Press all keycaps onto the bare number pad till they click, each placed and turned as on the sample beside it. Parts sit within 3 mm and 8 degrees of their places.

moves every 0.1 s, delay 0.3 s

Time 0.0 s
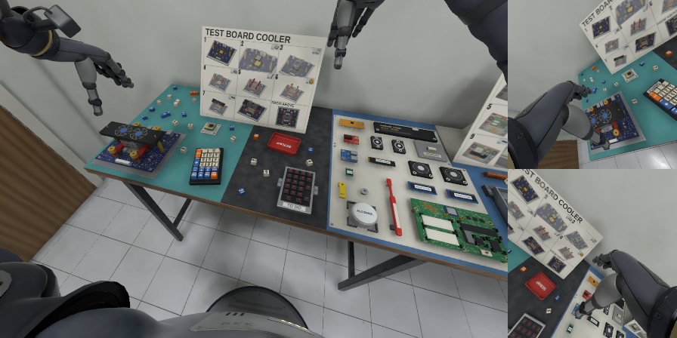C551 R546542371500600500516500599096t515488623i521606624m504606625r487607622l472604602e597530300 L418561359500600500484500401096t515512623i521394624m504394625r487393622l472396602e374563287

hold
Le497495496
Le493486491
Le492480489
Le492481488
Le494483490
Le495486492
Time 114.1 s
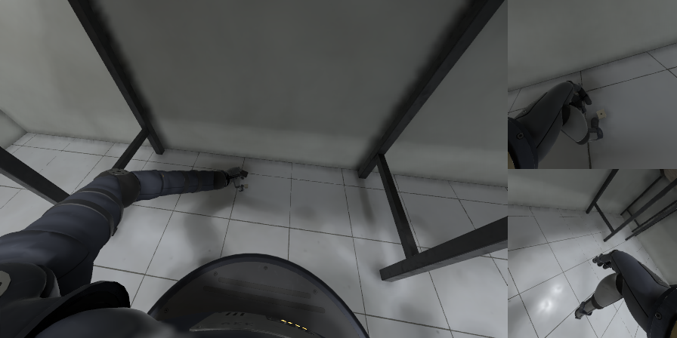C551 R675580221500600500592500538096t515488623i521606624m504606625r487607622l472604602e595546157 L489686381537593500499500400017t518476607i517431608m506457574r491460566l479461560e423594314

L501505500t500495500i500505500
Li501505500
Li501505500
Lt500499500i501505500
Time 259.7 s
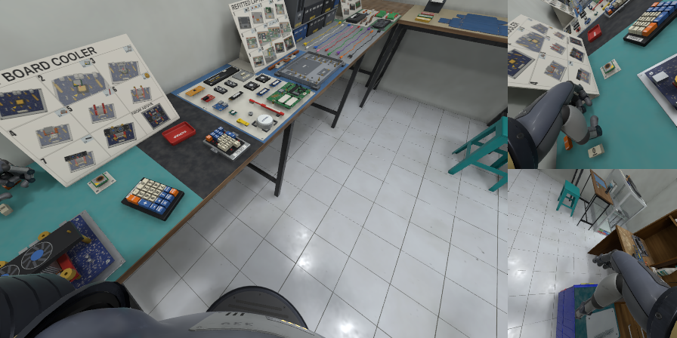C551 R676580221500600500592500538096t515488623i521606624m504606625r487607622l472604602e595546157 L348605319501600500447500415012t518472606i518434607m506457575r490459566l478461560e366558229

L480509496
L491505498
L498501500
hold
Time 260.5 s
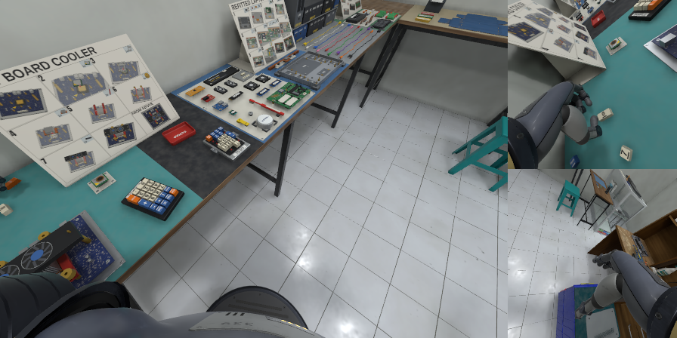C551 R676580221500600500592500538096t515488623i521606624m504606625r487607622l472604602e595546157 L331609317500600500447500415012t518472606i518434607m506457575r490459566l478461560e364557238

L503521497501500500500
L502521499t500496500i500504500
L501516499t500495500e501507500
L501510500i501505500
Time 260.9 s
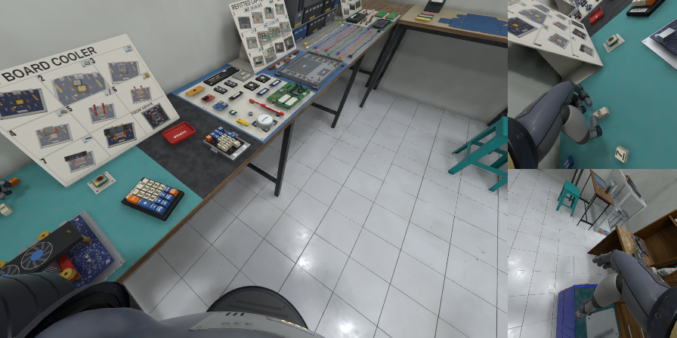C551 R676580221500600500592500538096t515488623i521606624m504606625r487607622l472604602e595546157 L332614316500600500447500415012t518472606i518434607m506457575r490459566l478461560e364558237

Li501505500
Lt500499500i501505500
Lt500502500i500501500
Lt500499498i500502498m500500498r500500498l501499498
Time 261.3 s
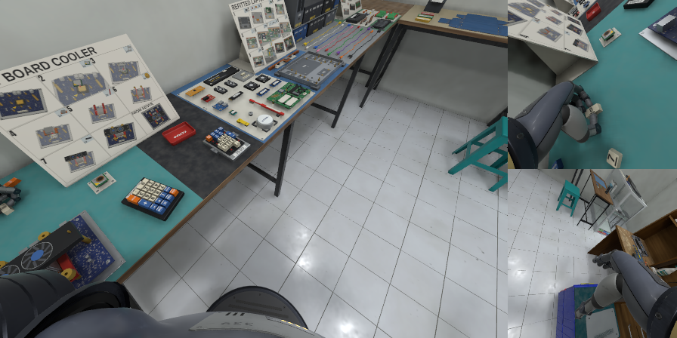C551 R676580221500600500592500538096t515488623i521606624m504606625r487607622l472604602e595546157 L332620316500600500447500415005t518468606i518438608m506457575r490459566l478461560e365561236

Lt500498498m500500497r500500497
Lt500495498i500504498m500500497r500500497l501500497
Lt500496499m500500497r500500497l501500497
L500496500t500497499m500500497r500500497
L500491500m500500497r500500497l500500498
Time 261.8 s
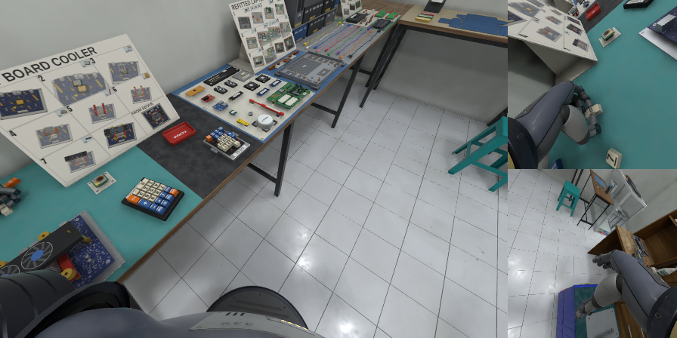C551 R676581221500600500592500538096t515488623i521606624m504606625r487607622l472604602e595547157 L332620315500600500447500415005t518468606i518440607m506457573r490459564l479461558e365561236

L501482500m500500497r500500497l500500498
L506473501
L520470503m500500497r500499498l500499498
L535472505
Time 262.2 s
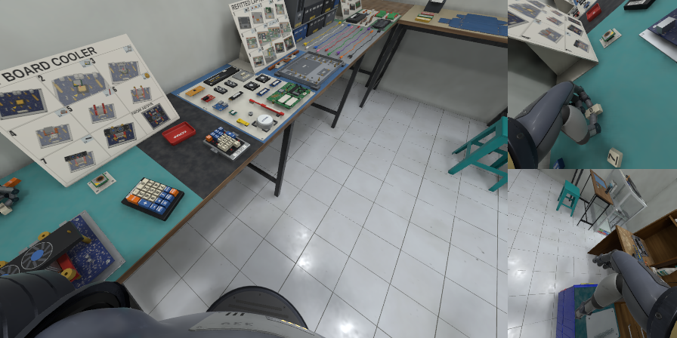C551 R676580221500600500592500538096t515488623i521606624m504606625r487607622l472604602e595547157 L332618315500600500447500415005t518468606i518440608m506456569r490460561l479461555e365560236

L549482507
L558493509m500499499r500499499l500499500
L562499509e504501486
L562500509e503501490
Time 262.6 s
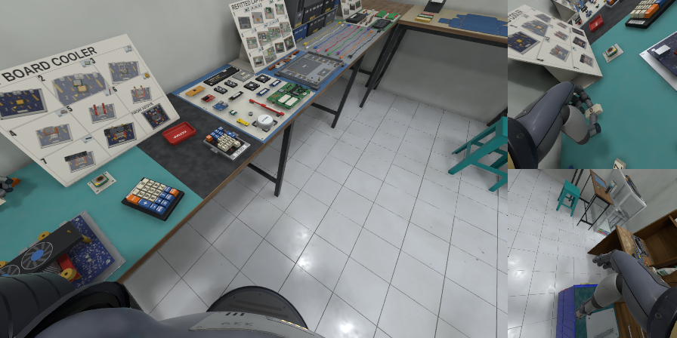C551 R676580221500600500592500538096t515488623i521606624m504606625r487607622l472604602e595546157 L340607317500600500447500415005t518468606i518440608m506456566r490459558l479460553e366558231

L563500509e501497496
L564500509500499500500e500496499
L565500509500492500500e499494502
L564500510500483499500e497489506
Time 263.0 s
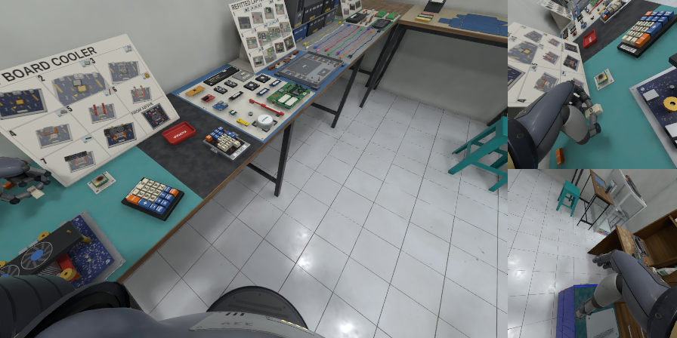C551 R676580221500600500592500538096t515488623i521606624m504606625r487607622l472604602e595546157 L366605320499600500447500415005t518468606i518440608m506456565r490458558l478459552e367558224

L561500511500479499500e495491516
L558499512500478499500e493496529
L555499516500478499500e491500543
L552501520500477499500
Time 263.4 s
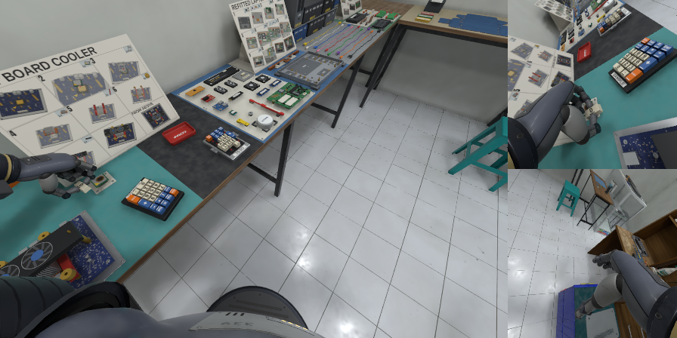C551 R676580221500600500592500538096t515488623i521606624m504606625r487607622l472604602e595546157 L393605324499600500458499409005t518468606i518440608m506456565r490458558l478459552e367554226

L552499525501476500500
L555500529501475500500
L556500532501475500500
L557500533500474499500
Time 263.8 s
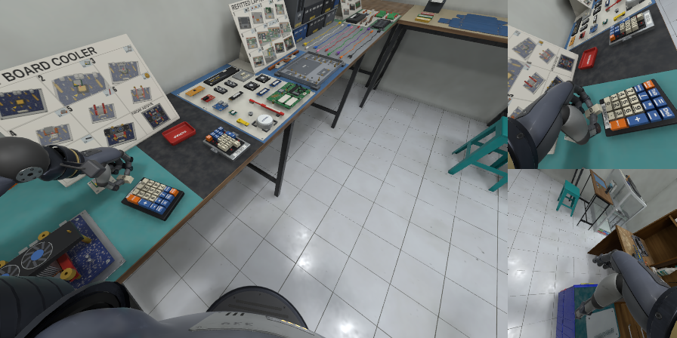C551 R676580221500600500592500538096t515488623i521606624m504606625r487607622l472604602e595547157 L417605330499600499489499401005t518468606i518440608m506456565r490458558l478459552e363553244

L558500533500474499500e557486599
L558499533500475500500e566485586
L557499532500475500500e573488571
L557502531500475500500
